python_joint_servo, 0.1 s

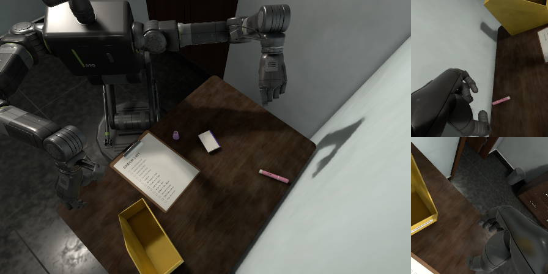R joints 111 6 -88 66 -106 96 -86, 614 1 158, -17 17 -97, 79 -56 -24, 66, tips 14 6 124, 21 87 125, 4 87 125, -13 87 121, -28 90 109. L joints 26 93 28 91 91 -90 -17, 420 564 328, 11 21 -97, -97 24 -6, 24, tips 16 -19 107, 17 -71 107, 6 -43 74, -10 -41 66, -21 -39 59. Torso joints 164. Camera 850 285 903, -47 12 -88, 12 99 7
right.servo_j([1.930, 0.112, -1.540, 1.155, -1.848, 1.674, -1.501])
right.gripper.move(0.066)
right.move_thumb(0.014, 0.006, 0.124)
right.move_index(0.021, 0.087, 0.125)
right.move_middle(0.004, 0.087, 0.125)
right.move_ring(-0.013, 0.087, 0.121)
right.move_little(-0.028, 0.090, 0.109)
left.servo_j([0.451, 1.621, 0.485, 1.581, 1.593, -1.573, -0.288])
left.gripper.move(0.024)
left.move_thumb(0.016, -0.019, 0.107)
left.move_index(0.017, -0.071, 0.107)
left.move_middle(0.006, -0.043, 0.074)
left.move_ring(-0.010, -0.041, 0.066)
left.move_little(-0.021, -0.039, 0.059)
torso.move(0.164)

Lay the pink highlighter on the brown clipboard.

right.servo_j([1.932, 0.112, -1.540, 1.151, -1.848, 1.673, -1.505])
right.move_thumb(0.015, 0.006, 0.124)
left.servo_j([0.442, 1.502, 0.460, 1.571, 1.488, -1.518, -0.424])
left.gripper.move(0.021)
left.move_thumb(0.016, -0.022, 0.106)
left.move_index(0.017, -0.070, 0.107)
left.move_little(-0.021, -0.039, 0.060)
